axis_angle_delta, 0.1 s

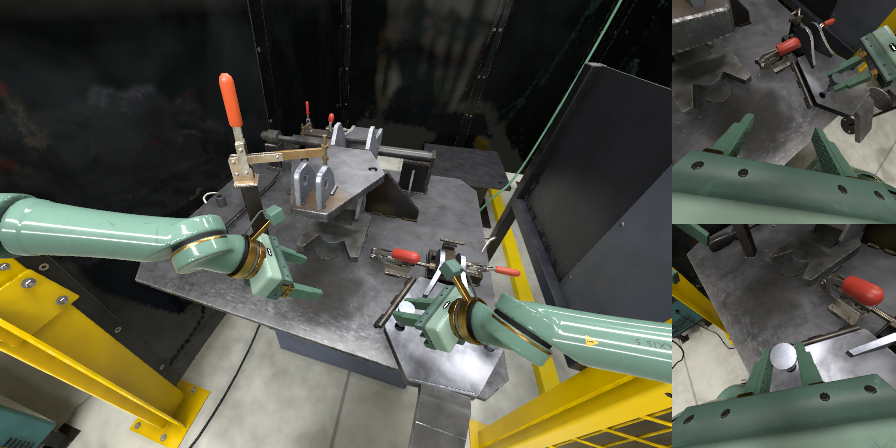R 477 -28 94, 34 65 -68, 89 -46 0, 31. L 454 172 157, 46 -53 -71, -76 -65 0, 81. Base. Head 17 41. Camera 174 25 564, 72 22 -66, 30 -95 0

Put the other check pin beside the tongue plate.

right position: 0.0 0.0 -0.3; rotation: 0.40 0.54 -0.74 0.1; gripper: 0.0
left position: 0.0 0.0 0.0; rotation: -0.25 0.46 0.85 0.1
base: 0.0 0.0 0.0
head: -0.1 0.0
